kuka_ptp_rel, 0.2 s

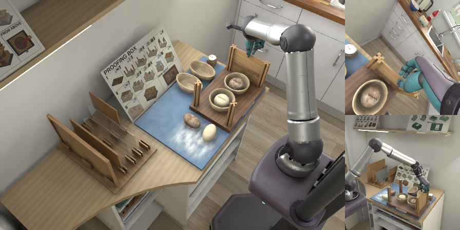R joints 34 40 -1 81 -33 46 62, 503 -382 214, -15 11 -98, 20 -97 -14, 11, tips 17 35 124, 21 62 123, 4 59 121, -10 40 66, -22 39 59. Torso joints 813. Base. Camera 37 675 1283, 39 -42 -82, -74 -67 -1

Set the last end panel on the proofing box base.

PTP_REL {A1 0.04, A2 -0.51, A3 0.11, A4 -0.49, A5 0.39, A6 0.89, A7 -0.65}
GRIP(18.7)
SET_thumb({thumb_x -0.1, thumb_y -1.3, thumb_z 0.0})
SET_index({index_x 2.0, index_y 1.5, index_z 1.3})
SET_middle({middle_x 2.0, middle_y 4.3, middle_z 3.3})
